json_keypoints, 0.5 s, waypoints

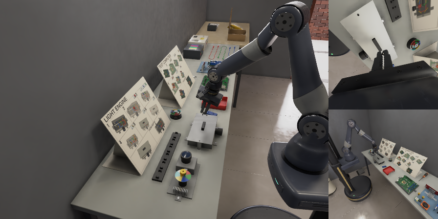R 436 -269 149, 19 -16 -97, 91 -35 24, 8. Base. Camera 508 721 771, 11 -84 -53, -99 -11 -2
{"arm": {"points": [413.6, -248.9, 265.1, 423.6, -263.9, 145.7, 448.6, -273.5, 152.1]}, "base": [0.0, 0.0, 0.000]}

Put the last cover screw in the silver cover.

{"arm": {"points": [439.4, -190.3, 265.8, 439.3, -200.7, 145.9, 458.0, -193.8, 146.9]}, "base": [-0.1, 0.1, 0.000]}
